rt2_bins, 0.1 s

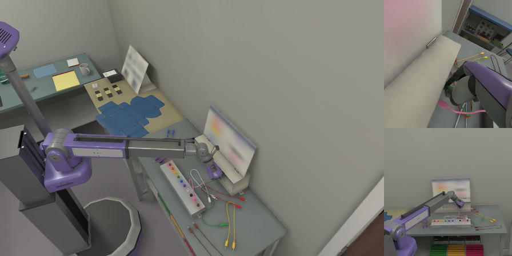R 854 -278 79, 23 22 -95, 20 -96 -17, 0, tips 9 45 119, 15 65 123, 7 33 70, -8 29 64, -17 31 56. Base. Camera 445 -1112 1392, 21 68 -70, 95 -32 -3

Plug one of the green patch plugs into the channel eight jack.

0 129 128 128 128 128 128 255 128 128 128 128 128 128 128 128 128 128 128 128 128 128 128 128 128 128
